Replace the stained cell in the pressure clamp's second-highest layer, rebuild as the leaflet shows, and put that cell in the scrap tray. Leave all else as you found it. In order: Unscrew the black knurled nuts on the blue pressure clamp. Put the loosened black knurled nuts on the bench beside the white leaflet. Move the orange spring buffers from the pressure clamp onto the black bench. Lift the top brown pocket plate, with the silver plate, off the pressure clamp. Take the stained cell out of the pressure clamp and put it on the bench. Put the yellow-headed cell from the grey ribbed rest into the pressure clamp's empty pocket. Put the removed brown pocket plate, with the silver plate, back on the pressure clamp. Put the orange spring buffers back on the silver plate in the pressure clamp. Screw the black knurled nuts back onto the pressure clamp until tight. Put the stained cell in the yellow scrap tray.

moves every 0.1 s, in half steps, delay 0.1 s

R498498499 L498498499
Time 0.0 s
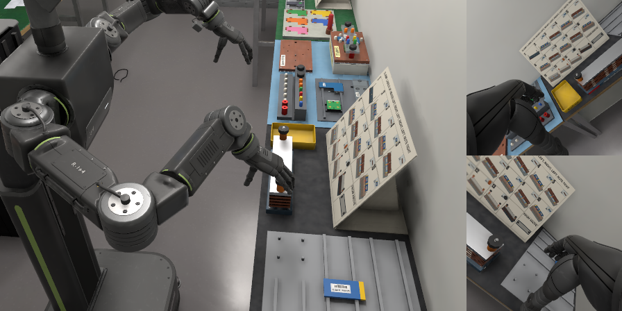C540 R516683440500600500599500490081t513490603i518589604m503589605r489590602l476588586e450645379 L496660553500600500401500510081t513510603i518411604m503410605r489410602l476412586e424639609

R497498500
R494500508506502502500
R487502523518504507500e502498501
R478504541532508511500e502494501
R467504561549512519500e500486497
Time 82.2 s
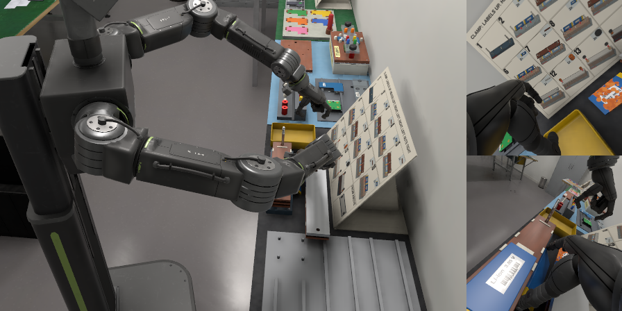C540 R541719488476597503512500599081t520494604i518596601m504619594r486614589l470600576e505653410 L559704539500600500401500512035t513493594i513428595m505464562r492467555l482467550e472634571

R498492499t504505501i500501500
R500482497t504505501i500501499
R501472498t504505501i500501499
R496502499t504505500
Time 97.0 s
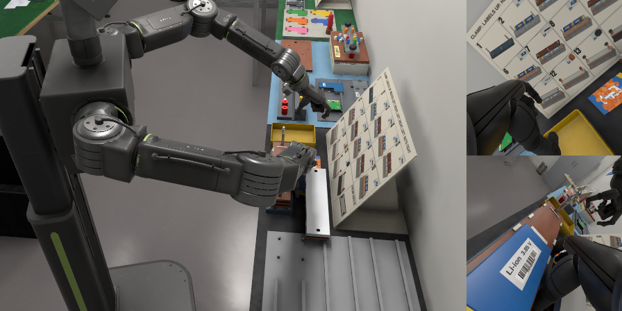C540 R543726488511599501513497599081t513488603i518593602m503591604r489587602l477586587e506648406 L559704539500600500401500512035t513493594i513428595m505464562r492467555l482467550e472634571

hold
hold
R497498500t501514503i500491503m500497501l499502499
R497494500502500501500
R499490502502500507500
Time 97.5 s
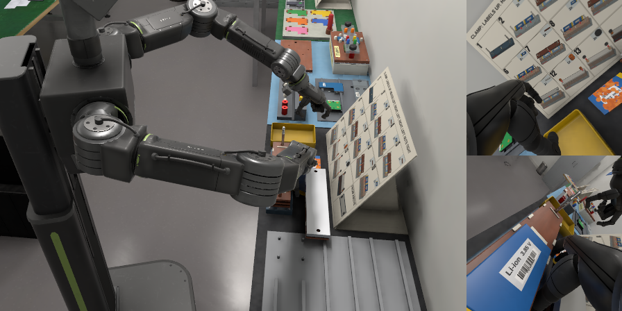C540 R543726488511599501513498599081t512488603i518592603m503591604r489587602l477584588e506648406 L559704539500600500401500512035t513493594i513428595m505464562r492467555l482467550e472634571

R499486502502500514500t501511503i500492503m500498501l500501499
R500482503502500522500t501507502i500494502m500499500
R500480503503500531500t500505502i500495502
R500478503506500538500t500503501m500501500
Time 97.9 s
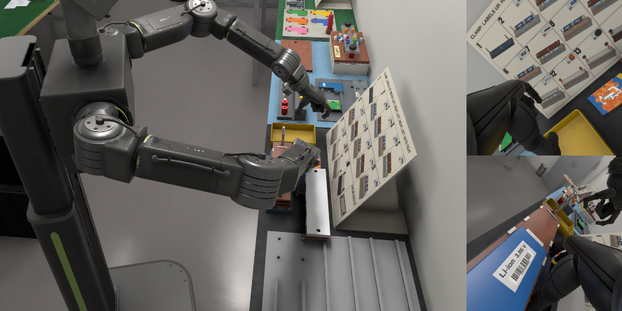C540 R543724489506600502513498599081t513489603i518593603m503590605r489587602l477584588e506649406 L559704539500600500401500512035t513493594i513428595m505464562r492467555l482467550e472634571

R500478503506500541500t500502500i500497501
R499476504506500541500t500503501i500496502m500501500
R499474504507500536500t500509502i500495502m500499500
R499470502506500528500t500508502
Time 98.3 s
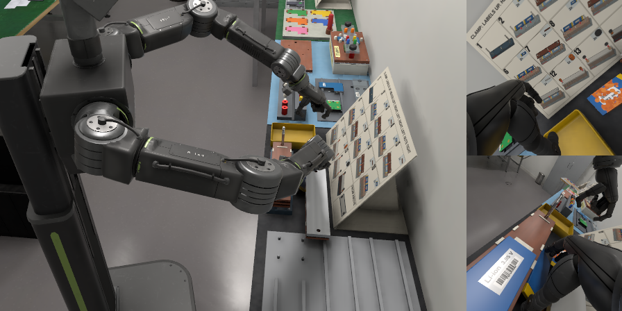C540 R542721489485599504513498599081t513490603i517589604m503591605r489587602l478583588e505654409 L559704539500600500401500512035t513493594i513428595m505464562r492467555l482467550e472634571

R500468500503500518500t500499500i500499500m500497501r500502500l499504498
R498500499500500500500i500502500
Rt500494498
Rt500498499
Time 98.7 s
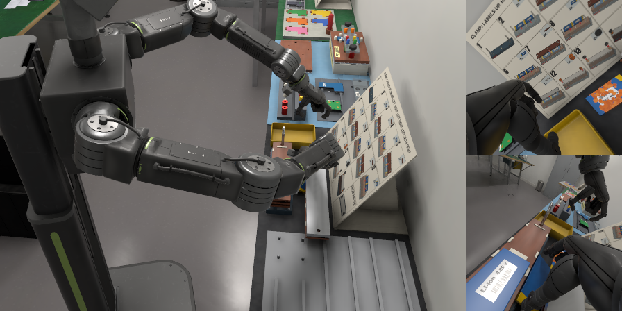C540 R542717490473596506514497599081t513493604i517585605m503589605r489588602l477585587e505655411 L559704539500600500401500512035t513493594i513428595m505464562r492467555l482467550e472634571

R497504498
R497500498500500497500
Rt500502501i500498501m500499500r500498500l500499501
Rt500497499i500503499m500504499r500503499l500503498
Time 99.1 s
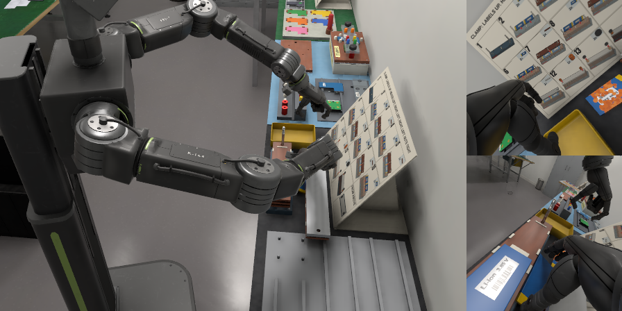C540 R542719490476597506514497599081t513491603i517588604m503588605r489589602l477587586e505655411 L559704539500600500401500512035t513493594i513428595m505464562r492467555l482467550e472634571

Rt500492496i500508496m500508496r500508496l500504497
Rm500508496l500505496
Rl500505496
R497500500500500497500i500504497m500502499
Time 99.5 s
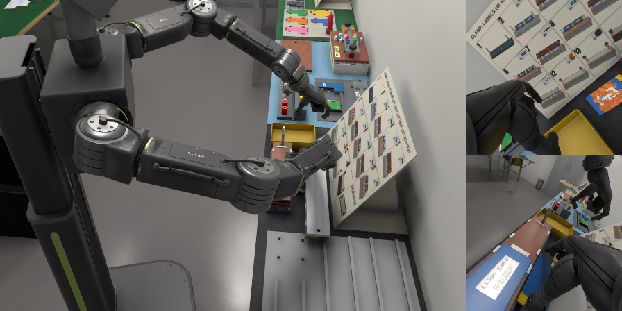C540 R542719490477597506514497599081t513484600i517592603m503594602r489595599l477590584e505655410 L559704539500600500401500512035t513493594i513428595m505464562r492467555l482467550e472634571

R497502500499500492500
R499504502497498485500
R499508502495498478500
R499510502495498478500
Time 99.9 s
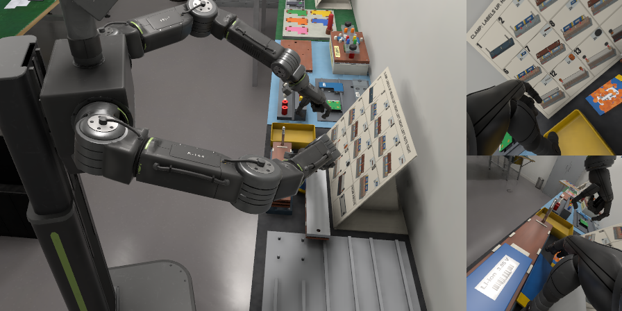C540 R542720490480598505513497599081t513483600i517592603m503596602r489596598l477593581e505655410 L559704539500600500401500512035t513493594i513428595m505464562r492467555l482467550e472634571

R499512502495500481500
R499512502496500486500
R500512500
R498514499
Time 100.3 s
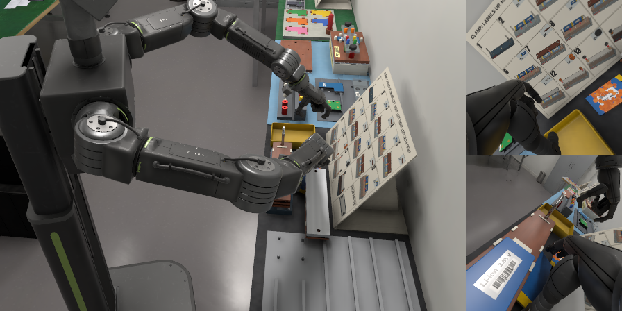C540 R543722490490599502513499599081t513483599i517592603m503596602r489596598l477593581e505654409 L559704539500600500401500512035t513493594i513428595m505464562r492467555l482467550e472634571

R498514499
R497514500
R497514500
R497512500
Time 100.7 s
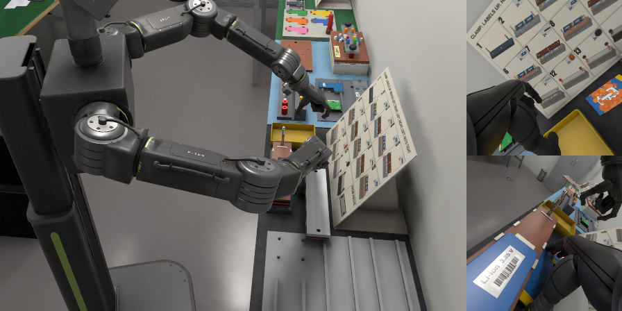C540 R543724490492600502512500599081t513483599i517593603m503596602r489596598l477593581e505655410 L559704539500600500401500512035t513493594i513428595m505464562r492467555l482467550e472634571

hold
Ri501503497
R497500498i501504497
Ri501502497
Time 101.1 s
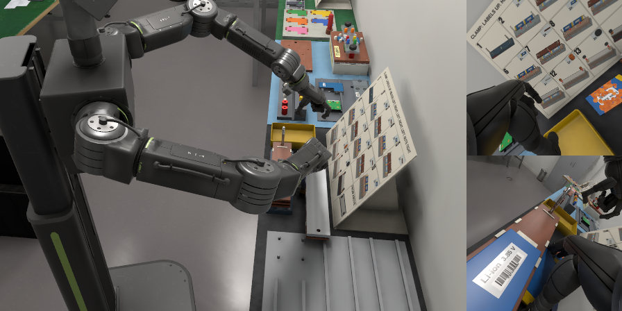C540 R543726490492600502512499599081t513483599i517594602m503596602r489596598l477593581e505656410 L559704539500600500401500512035t513493594i513428595m505464562r492467555l482467550e472634571

Ri500501499
hold
Rt500505503i500497503m500496503r500496503l500495504
Ri500492505
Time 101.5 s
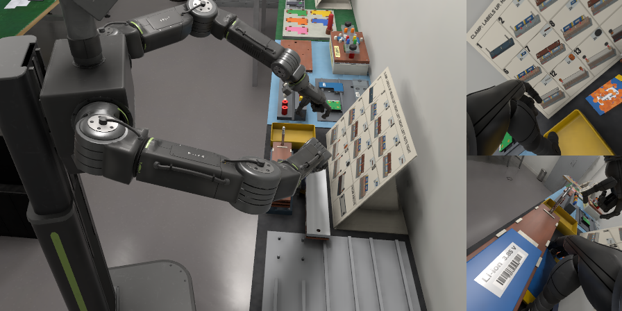C540 R543726490492600502512499599081t513483599i518596600m503596602r489596598l477593581e505656410 L559704539500600500401500512035t513493594i513428595m505464562r492467555l482467550e472634571

R498498499i500495503m500495503r500495503
Rt500505502i500494503m500495502r500495502l500497502
Rt500503501i500496502m500498501r500493501l500496503
Rt500508502i500495502m500498500
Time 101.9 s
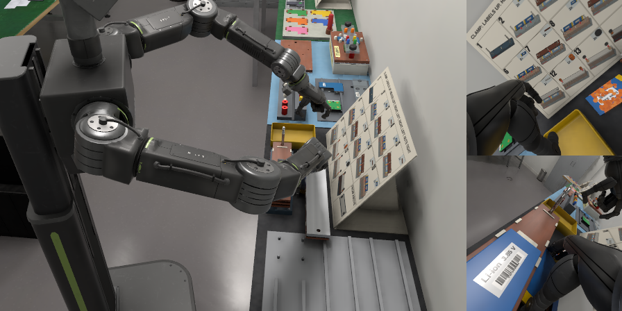C540 R543726490492600502512499599081t513486602i518592603m503590605r489590602l477588586e505656410 L559704539500600500401500512035t513493594i513428595m505464562r492467555l482467550e472634571

Rt500510503i500494502r500496500
hold
Rt500510503i500493503m500498501r500498500
Rl499500500
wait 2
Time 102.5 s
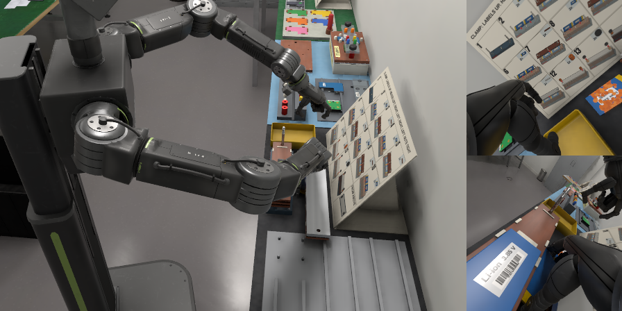C540 R543725490492600502513499599081t512487602i518591603m503589606r489584602l477583588e505656410 L559704539500600500401500512035t513493594i513428595m505464562r492467555l482467550e472634571

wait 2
R497500498
hold
R497498498
R497496498
R497494498
R498492499e502492504
hold
R497494500t501510503i499495502
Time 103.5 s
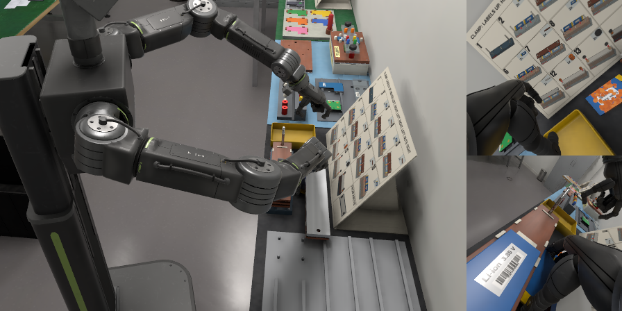C540 R543725490492600502513499599081t512487602i518590604m503589606r489584602l477583589e505655410 L559704539500600500401500512035t513493594i513428595m505464562r492467555l482467550e472634571

hold
hold
hold
R498496499
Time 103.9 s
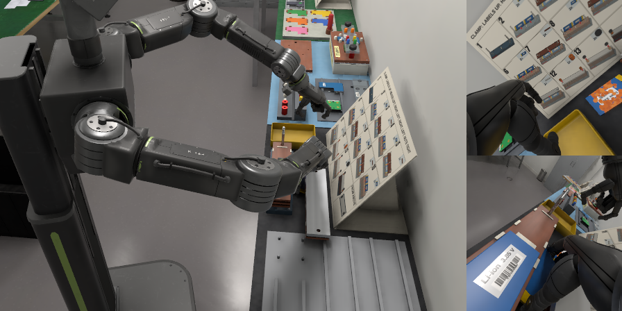C540 R543724490492600502512499599081t513487602i517591604m503589606r489584602l477583589e505654410 L559704539500600500401500512035t513493594i513428595m505464562r492467555l482467550e472634571

R498492499
R498488499
R498488499
hold
R497494498
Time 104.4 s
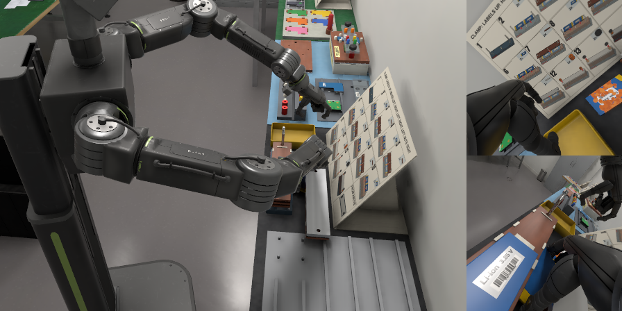C540 R543723490492600502512499599081t513487602i517591604m503589606r489584602l477583589e505654410 L559704539500600500401500512035t513493594i513428595m505464562r492467555l482467550e472634571

hold
hold
hold
R500498510
R501498521
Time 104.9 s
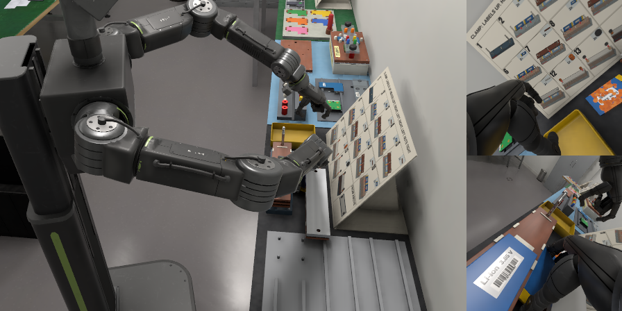C540 R543723490492600502512499599081t513487602i517591604m503589606r489584602l477583589e505653410 L559704539500600500401500512035t513493594i513428595m505464562r492467555l482467550e472634571

R502498535
R503496544
R505496548
R504496549
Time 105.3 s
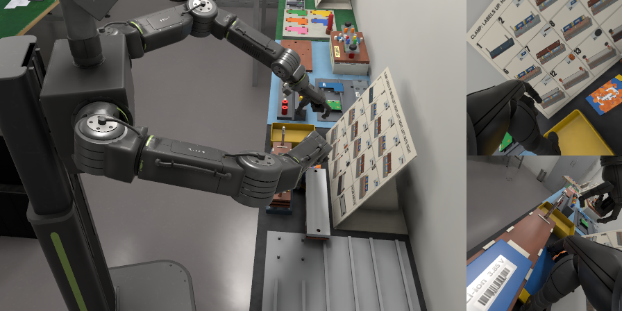C540 R544723495491600501512500599081t513487602i517591604m503589606r489584602l476583589e506654414 L559704539500600500401500512035t513493594i513428595m505464562r492467555l482467550e472634571

R504498549t500510502i501495502m499498500
R504498549
R504496549
R504496549t499506502i500495502m500498500
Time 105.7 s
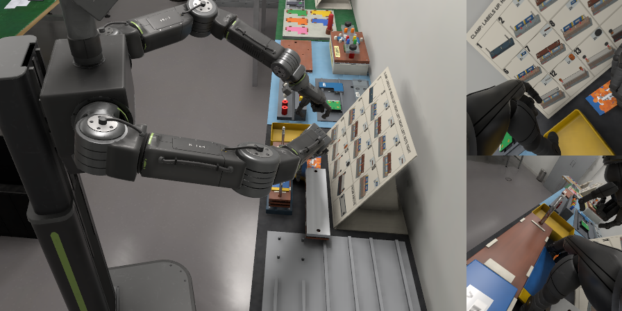C540 R545723502491600501512500599081t513488603i518591603m503590605r489584602l476583589e505655422 L559704539500600500401500512035t513493594i513428595m505464562r492467555l482467550e472634571

R504494549t499503501i500495502m500498500
R504490547t499502500i500496501
R505470535t500503501m500499500e495486545
R505450519t501503501i500498501e504470521
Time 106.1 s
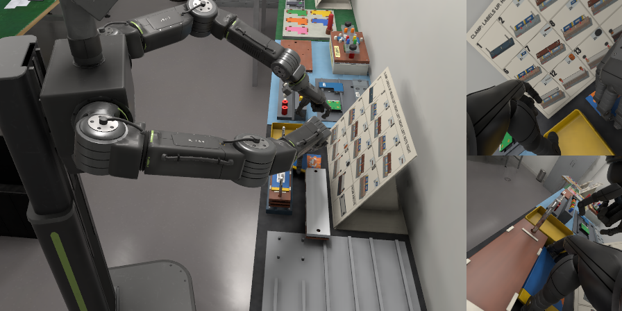C540 R546722510491600501512500599081t512487602i518591604m503590605r489584602l476583589e504657431 L559704539500600500401500512035t513493594i513428595m505464562r492467555l482467550e472634571

R506434505t501508502i500497501
R505428491t500509503i500497501m500498501r500505500l500504498
R497500498t500500501i500501500m500499500r500504500
Rr500504500l500504498
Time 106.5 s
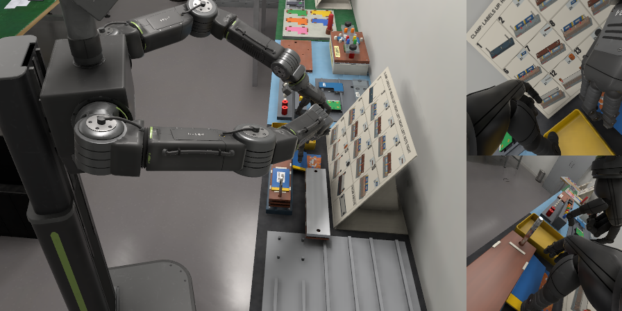C540 R547714513492600501512500599081t513493604i518586605m503589605r489585602l476583588e505651433 L559704539500600500401500512035t513493594i513428595m505464562r492467555l482467550e472634571

hold
hold
hold
Ri500501500r500499500
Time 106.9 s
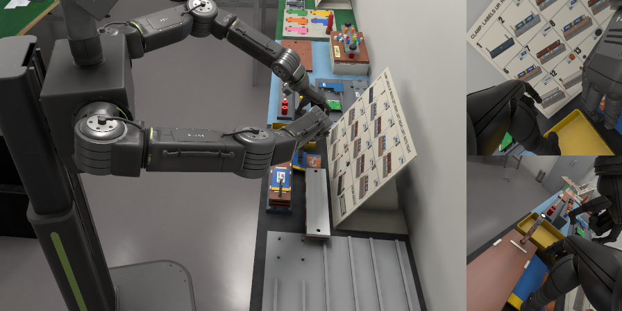C540 R547717513492600501512500599081t513491604i518587605m503588605r489589602l476587586e504653434 L559704539500600500401500512035t513493594i513428595m505464562r492467555l482467550e472634571

Rt500495498i500506497m500505498r500505498l500504498
Rt500492496i500509495m500508496r500508496l500506496
hold
Rl500505496
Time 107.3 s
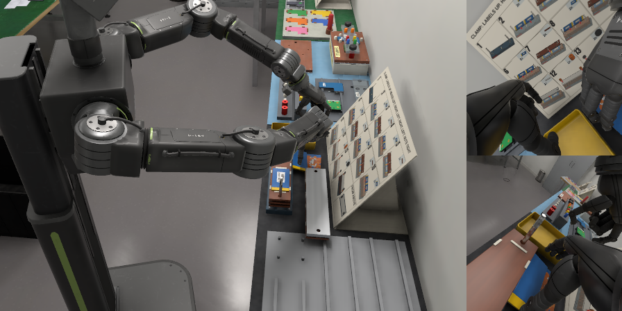C540 R547717513492600501512500599081t513486602i518593602m503593603r489594600l477591584e504653434 L559704539500600500401500512035t513493594i513428595m505464562r492467555l482467550e472634571

Rt502498499
hold
R498502496
R498506496t499500499l499503498
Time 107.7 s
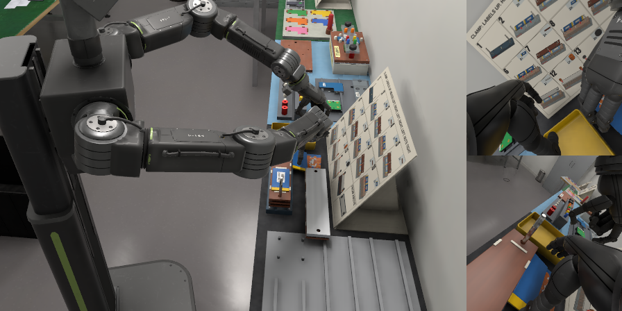C540 R547717513492600502512500599081t514483600i518596600m503596601r489597598l477592583e504653434 L559704539500600500401500512035t513493594i513428595m505464562r492467555l482467550e472634571

R498510496500498500500
R498512496t498500500
R500514497502496501500l499500500
R498514499l500499500
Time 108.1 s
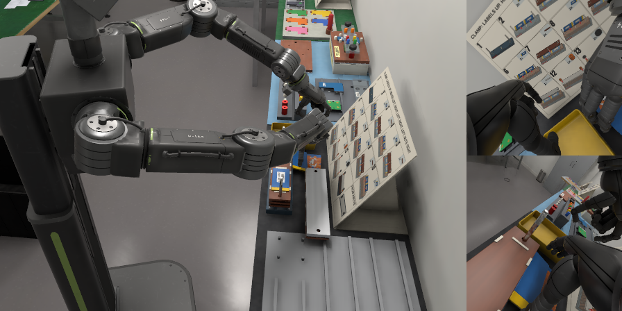C540 R547719513492600501512500599081t513483600i518596600m503596601r489597598l476595581e504655434 L559704539500600500401500512035t513493594i513428595m505464562r492467555l482467550e472634571

R498514499
R498514496
R498514496
R498512496
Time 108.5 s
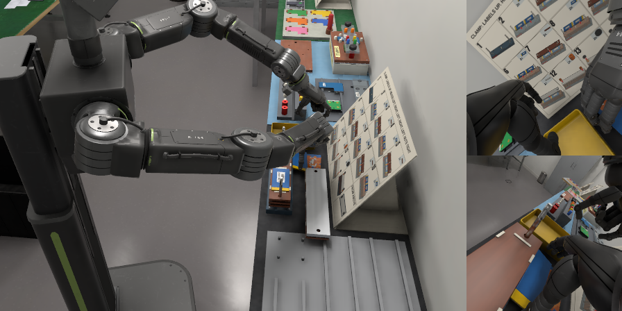C540 R547721513491600502510499599081t512483600i518596600m503596601r489597598l476593581e503657436 L559704539500600500401500512035t513493594i513428595m505464562r492467555l482467550e472634571

R497512498l500500501
R498512499
R497514498
R497514498
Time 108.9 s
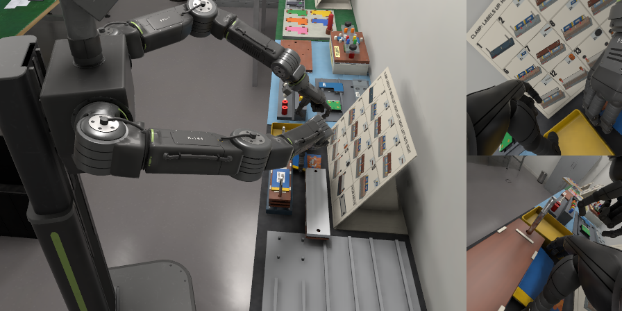C540 R547724513491600502510499599081t512483600i518596600m503596601r489597598l476594581e502658437 L559704539500600500401500512035t513493594i513428595m505464562r492467555l482467550e472634571

R497512498
R497508498
hold
hold
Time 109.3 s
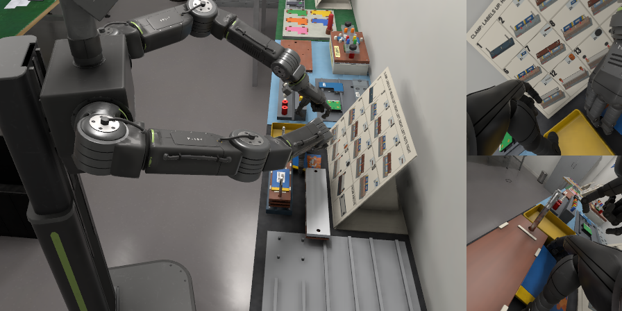C540 R547726513491600502510499599081t512483600i518596600m503596601r489597598l476593582e502660438 L559704539500600500401500512035t513493594i513428595m505464562r492467555l482467550e472634571

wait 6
Rt500504502i500497502m500497502r500496502l500494504
Rt500505503m500496503r500495503
Ri500496503
Rt500505502i500495502m500496502r500496502
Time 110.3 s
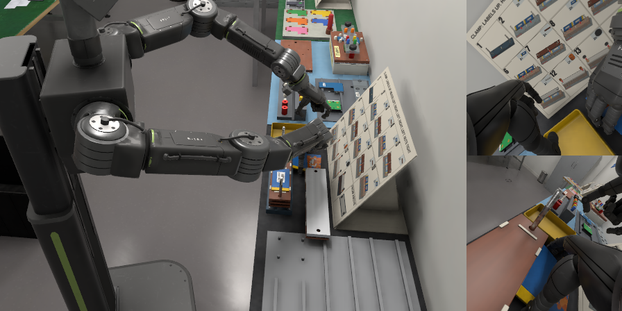C540 R547726513491600502510499599081t512485601i518594601m503594603r489594600l477589585e501660438 L559704539500600500401500512035t513493594i513428595m505464562r492467555l482467550e472634571

Rt500502501i500494503m500496502r500496501
R495498496t500506502i500496501m500499500r500495501l500498501
Rt500511503i500496501
Rt501513503i500495501r500498501
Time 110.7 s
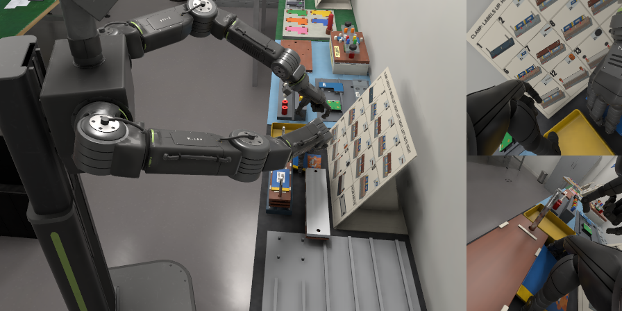C540 R547726513491600502511499599081t512486602i518593603m503590605r489590602l477587586e501660438 L559704539500600500401500512035t513493594i513428595m505464562r492467555l482467550e472634571

Rm500499500
Rt501511503
R498500496498498499500t500510503
R504500495t500508502i500496501r500499500
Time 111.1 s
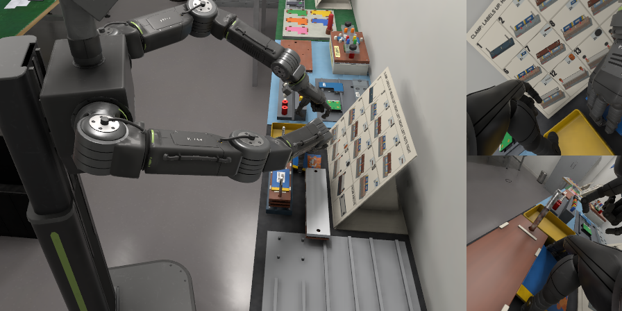C540 R547726513491600502511499599081t513488602i518593603m503591604r489589602l477586587e502660438 L559704539500600500401500512035t513493594i513428595m505464562r492467555l482467550e472634571

R509500495498496496500m501500500
R515500494499496494500t500510503i500495501
R519500495499494492500t500509503i500496501
R522498495499494489500t499505502i500503499m500499500r501497501
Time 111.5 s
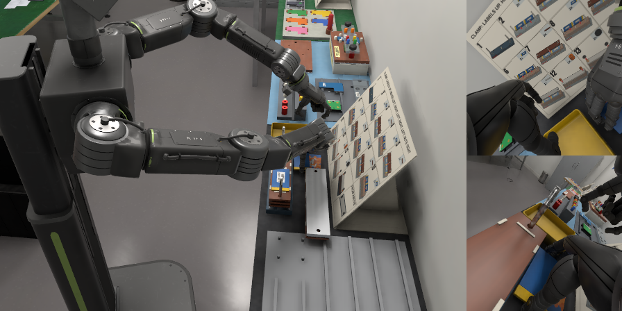C540 R549726512492600502509499600081t513489603i518589604m504591604r489591601l477586587e501660440 L559704539500600500401500512035t513493594i513428595m505464562r492467555l482467550e472634571

R522500495498494486500m499497500r501499500
R521500493498494486500t499508502i500501499
R518500494499494489500i500498500r500498501
R509500495499496492500t499509502i500495501m500495501r500498501l500499501
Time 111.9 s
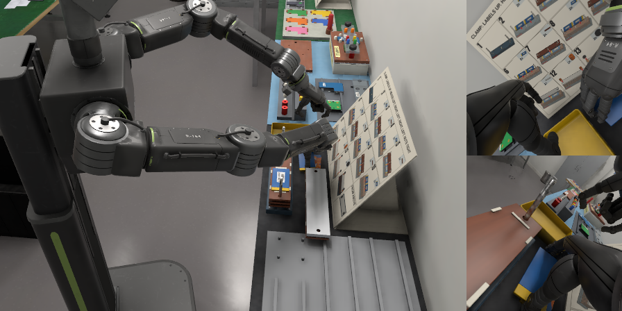C540 R553726512498600501505499600081t513489603i518592603m503592604r490591601l477586587e499660444 L559704539500600500401500512035t513493594i513428595m505464562r492467555l482467550e472634571

Ri500495502
Rr500498501
R497498495
Rt499507502i500496501m500497501
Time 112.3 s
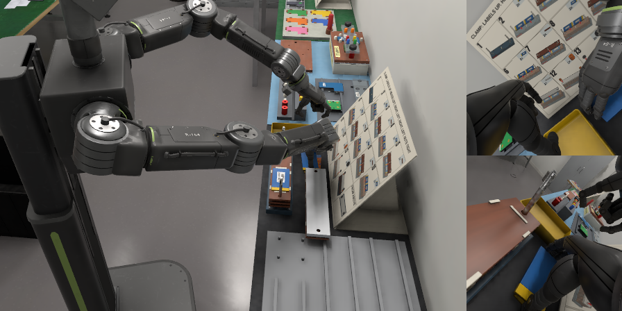C540 R555726512502600501504499600081t512490603i518592603m503592604r490591602l477585587e499660446 L559704539500600500401500512035t513493594i513428595m505464562r492467555l482467550e472634571

Rt500505501i500497501
Rt500503501i500498501m500498501r500499500 L496494499
Rt500501500i500500501m500499500r500499500 L490480502
Rt500499500i500501500m500501499r500501500l500501500 L481458508498500499500
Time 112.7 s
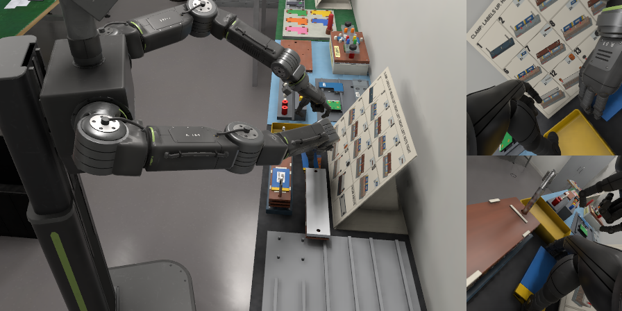C540 R555726512502600501504499600081t512489603i518592603m503592604r490591602l477585587e499660446 L559704539500600500401500512035t513493594i513428595m505464562r492467555l482467550e472634571

Rt500499500i500501499m500502499r500502499l500501499 L469428516494500501500
Rt500499499i500502498m500502498r500503499l500502499 L460408522484498500500
Rt500498499i500504497m500503498r500503498l500503498 L454402522473498502500
R494494498t500494497i500510493m500506496r500506496l500508495 L454410519460496502500e442482551
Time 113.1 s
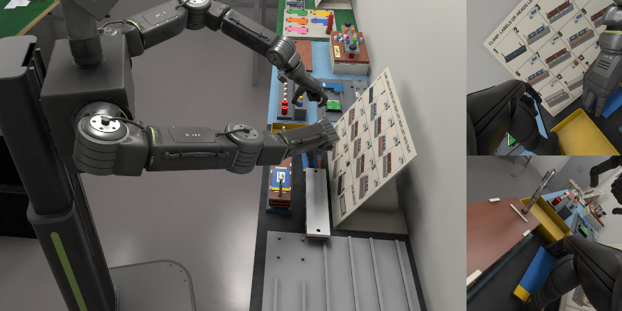C540 R555726512502600501504499600081t512487602i518592603m503594603r490593601l477585587e499660446 L555694542500600496401501512035t513493594i513428595m505464562r492467555l482467550e467630576

R495488496i500511493m500504498r500503498 L459424516455496502500e443496546
R494480498t500496498i500503497m500502500 L466436511450496501500
R494472498t500499499i500497501m500498502l499503498 L468446508449496503500
R493462499i500495503l499503498 L471454505448496502500
